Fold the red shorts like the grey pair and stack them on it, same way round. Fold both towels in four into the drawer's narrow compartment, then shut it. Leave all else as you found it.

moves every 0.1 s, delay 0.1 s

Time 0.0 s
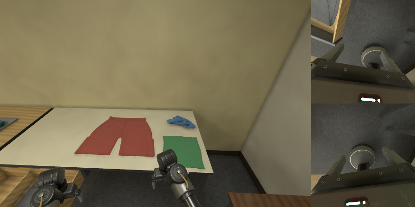C531 R512684347500600500598500517110e546642278 L391690328500600500598500517110e421643257 E490531

hold
E510501
E534504
E567509
E600513
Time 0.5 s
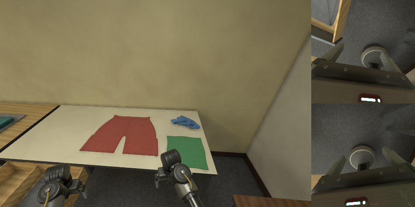C532 R520684346500600500599500511110e549642275 L398690335500600500599500511110e423642262 E494532

E623516
E631517
E621516
E595512
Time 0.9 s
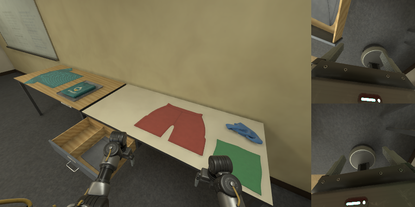C535 R573683323500600500593500463110e565641247 L460689371500600500593500463110e448641295 E522535

E558507
hold
hold
hold
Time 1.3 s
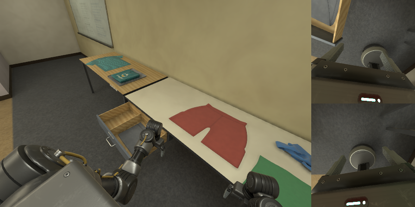C537 R595682302500600500580500440110e568640230 L499688377500600500580500440110e467640306 E537537

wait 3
E497503
E479517
E448540
E414566
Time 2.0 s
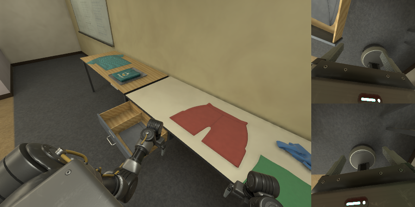C538 R594682303500600500581500441110e568640231 L497688377500600500581500441110e466640306 E536538

E390585
E384590
E398579
E430554
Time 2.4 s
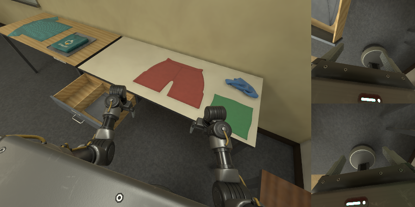C555 R559676338500600500597500476110e562634261 L441682369500600500597500476110e440634292 E514555

hold
hold
hold
hold
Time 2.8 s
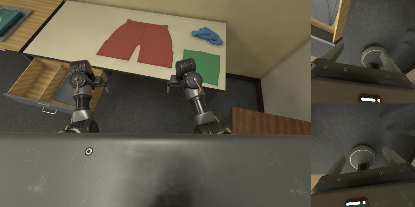C566 R533673352500600500600500500110e554632278 L411680355500600500600500500110e428632280 E500566

hold
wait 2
B505500504
B514500513
B526501526
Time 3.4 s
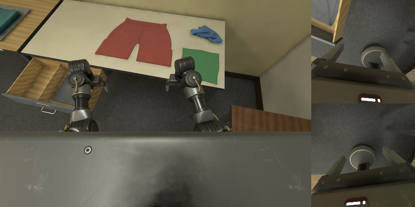C566 R533673353500600500600500500110e554632279 L410679355500600500600500500110e427632280 E500566

L499502503 B538501537
R498502504 L498503503 B549502547
B557503554
R498501502 L498502501 B563504561
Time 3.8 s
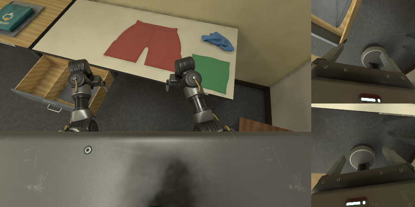C566 R532673353500600500600500500110e553632280 L410679355500600500600500500110e427632280 E500566

B567504563
B569504565
B569504565
B567504564
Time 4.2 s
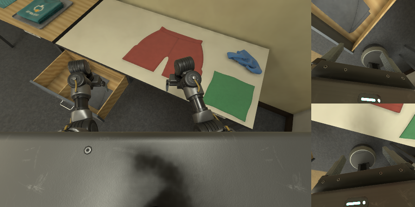C566 R532673352500600500600500500110e553631279 L410679355500600500600500500110e427632279 E500566

B561503558
B553503550
L500498497 B545502543
B534501533
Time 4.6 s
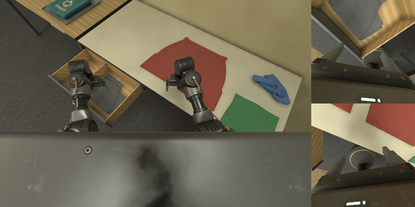C566 R532674352500600499600500500110e554631278 L410680354500600500600500500110e427632278 E500566

L501498498 B522501519
R502498497 L502498498 B510501509
R503498497 L503498498 B508501501
L502498498 B515500496
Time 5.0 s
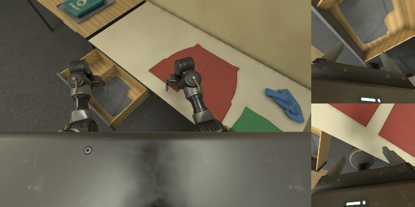C566 R532674352500600499600500500110e554631278 L410680354500600500600500500110e428632278 E500566

B529500492
B541500488
B551500486
B558499483
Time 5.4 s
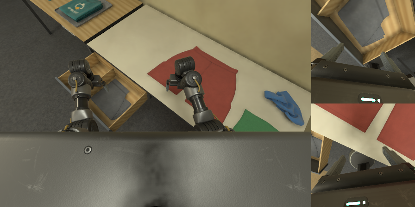C566 R533673353500600501600500500110e554632281 L410679356500600501600500500110e427632281 E500566

B564499481
B569499481
B570499482
B568499482
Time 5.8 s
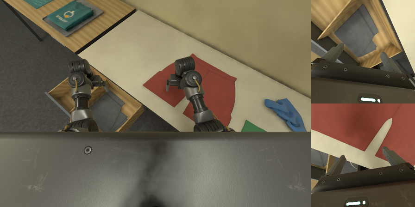C566 R533673353500600500600500500110e554632280 L410679355500600500600500500110e427632280 E500566

B564499483
B559499484
B551499486
B540499490
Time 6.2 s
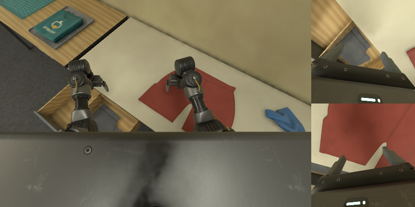C566 R533674352500600500600500500110e554631278 L410680354500600500600500500110e428631278 E500566

B528500493
B515500497
hold
hold
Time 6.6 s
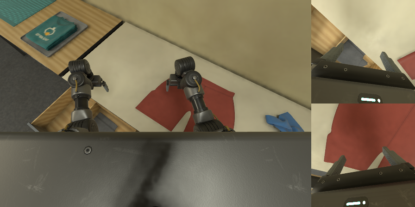C566 R533674352500600499600500500110e554631277 L410680354500600499600500500110e427631278 E500566

hold
R500500500
hold
hold
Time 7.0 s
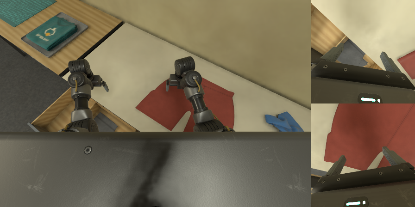C566 R533673353500600500600500500110e554632279 L410679355500600500600500500110e427632280 E500566

hold
hold
hold
hold
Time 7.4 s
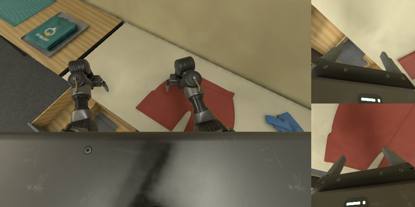C566 R533673352500600500600500500110e554631279 L410680355500600500600500500110e427632279 E500566

hold
R503498508502500500496 L509498498502501500496
R507496515504501500491 L518495495504502499491
R511494521506501500500 L527492493506503499500
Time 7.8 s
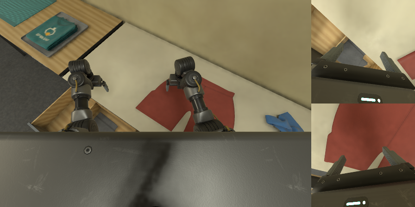C566 R533673353500600501600500500110e554631279 L411679355500600501600500500110e428632278 E500566

R513494524507501500494 L530491493507503499494
R513493528508501500500 L534491493508503499500
R514493530509501499494 L535491492508503499494
R514492532510501499500 L537490492509504499500
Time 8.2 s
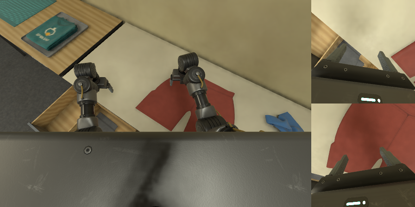C566 R537671362500600509600500499095e556630283 L422676352501600510600499496095e434635271 E500566

R516492533510501499493 L539489490509505499493
R516491534510501500500 L541489490510505498500
R517491535510502500493 L542489490510504498493
R516491536511502500500 L542489491510504498500
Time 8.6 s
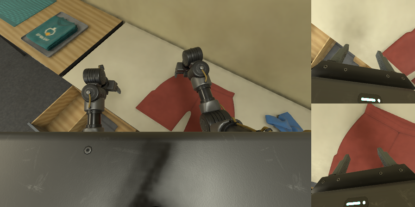C566 R543668375501598522600499497082e560627289 L437672349504598522599499490082e440637261 E500566

R516491535511502500493 L542488491510504498494
R516491534510501500500 L541489491510505498500
R516492533510501499495 L540489491509505499494
R515492533510501499500 L539489491509504499500
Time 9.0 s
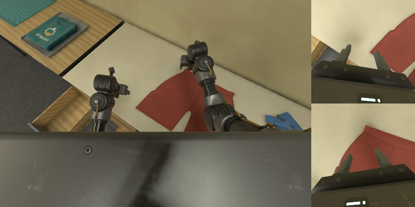C566 R549665389502594535600500495068e564624294 L454667345507594535599498484069e439639252 E500566

R514493531509501500495 L537490492509504498495
R514492529509501500500 L535491493508504498500
R513493527508501500496 L532491493508504498496
R511494523507501499500 L528491494507503499500
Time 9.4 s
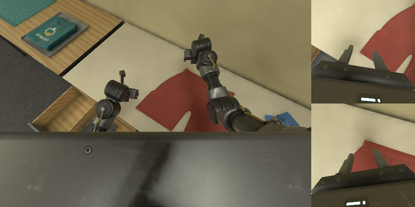C566 R555662401503589546600500494058e567620300 L468664342510589545598499479058e428639251 E500566

R509495520506501500500 L524494495506503499500
R505497512 L515496497
hold
hold
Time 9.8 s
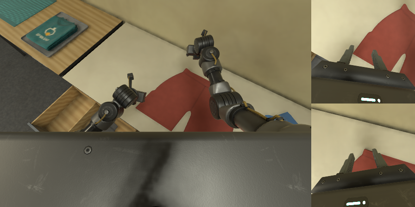C566 R559660409504585552600500492054e568617303 L478661339513585551597501475054e415635261 E500566

R501499499
L500500500
R500502500 L500502501
R500507500e501507500 L500507501e502508498
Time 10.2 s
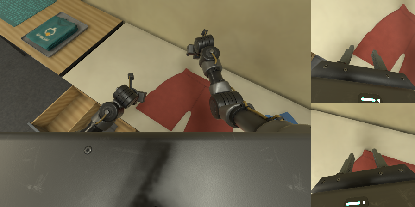C566 R559660409504585553600500492054e568617304 L478661340513585551597500475054e416636260 E500566

R500515500e501515500 L499514500e502516498
R500522500e501522500 L499522500e501523498
R500527500e500524500 L500528500e498523500
R500529500e500525499 L501530500e498523500
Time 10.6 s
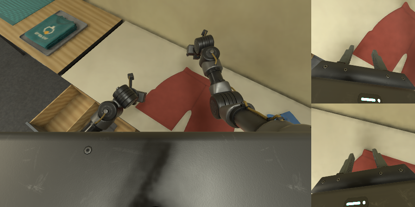C566 R559660409504585553600500492054e568617304 L478661340513585551597500475054e416636260 E500566

R500526500e500524499 L500526500e499523500
R499523500e500524500 L500523500e501524499
R500523500e500524500 L500522500e500524499
R500523500e500524500 L500523499e500524499
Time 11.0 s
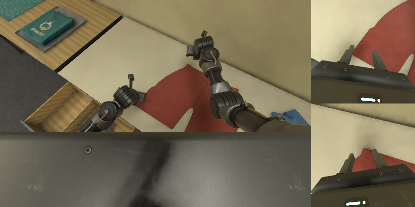C566 R559661409504585553600500492054e568617303 L478663340513585551597500475054e416636260 E500566

R500524500e500524500 L500525500e500524500
R500523500e500524500 L500524500e500524500
R500522500e500524500 L500522500e501524500
R500518500e500524500 L500517500e503524499
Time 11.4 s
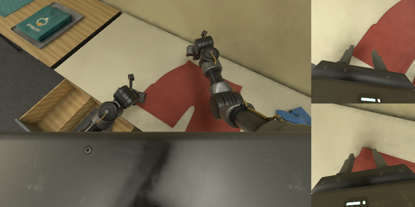C566 R559661409504585553600500492054e568617303 L478663340513585551597500475054e416636260 E500566

R500510500e500517500 L500510500e503518499
R500504500 Le502508499
hold
hold
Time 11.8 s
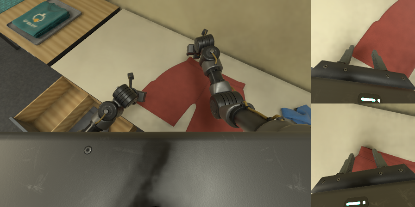C566 R559659409504585553600500492054e568617303 L478661339513585551597500475054e417636259 E500566

R500501499
hold
R500502500 L500502500
R501507500 L500506499499500500500
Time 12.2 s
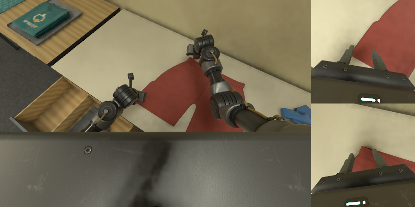C566 R559660409504585553600500492054e568617303 L478661340513585551597500475054e417636260 E500566

R501513499499500500500 L501512499
R502518499 L501517499498500500500
R502521500498500500500 L500518500
R501520500 L501518499498500500500
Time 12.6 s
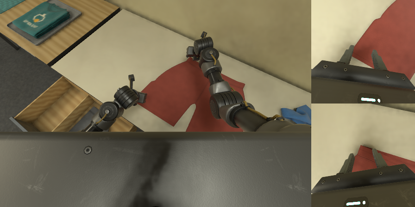C566 R559664409504585552600500492054e568617304 L478665340513585550597500475054e416636260 E500566

R501517499498500500500 L501515499e503502497
R500511499 L501510499499500500500e505502496
Le502501498
R500500500
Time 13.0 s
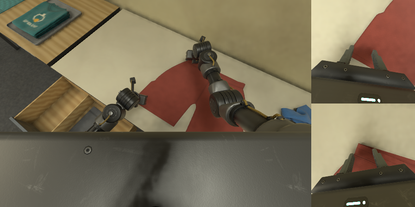C566 R560671409504587550600500492054e568616305 L478671339513587548597499475054e418637258 E500566

hold
hold
R500501500 L500501500
R501503500 L500503500
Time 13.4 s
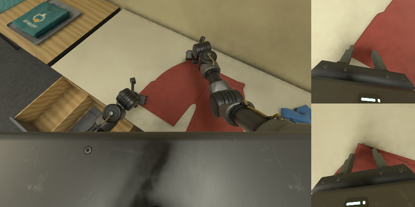C566 R560671409504587550600500492054e568616305 L478671339513587548597499475054e417637258 E500566

R500504500 L500505500
R500505500 L500505500
R500506500 L500505500
R500506500 L500505500
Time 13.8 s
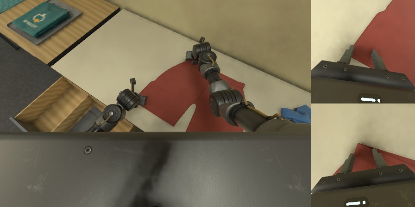C566 R560672409504587550600500492054e568616305 L478672339513587548597500475054e417636258 E500566

R500505500 L500506500
R500505500 L500506500
R500506499 L499505500
R499505500 L499505500
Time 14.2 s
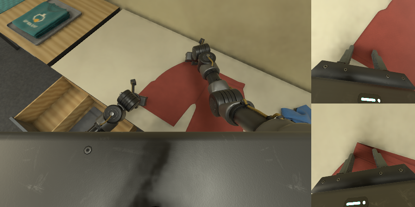C566 R560675409504587550600500492054e567616305 L478675339513587548597500475054e417636258 E500566

R500506500 L500505500
R500500500 L500500500
hold
hold
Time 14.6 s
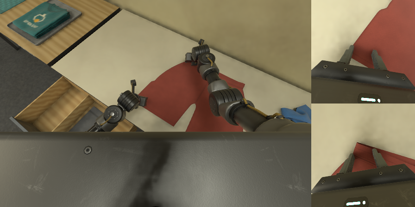C566 R560675409504586550600500492054e567615306 L478675340513586549597500475054e416636259 E500566

hold
hold
L500500500
hold
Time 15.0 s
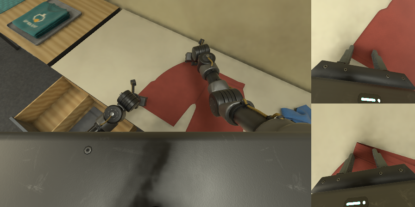C566 R560675409504587550600500492054e567615306 L478675339513587548597500475054e416636258 E500566

R500501500 L500501500
R500502499 L500502500
R500503500 L500503500
R500503500 L500503500
hold
R500504500500500500492 L500503500499500500492
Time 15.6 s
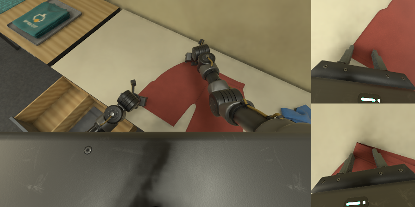C566 R560675409504586550600500492054e567615306 L478675340513586549597500475054e416636258 E500566

hold
hold
hold
R500504500499500500494 L500504500500500500495
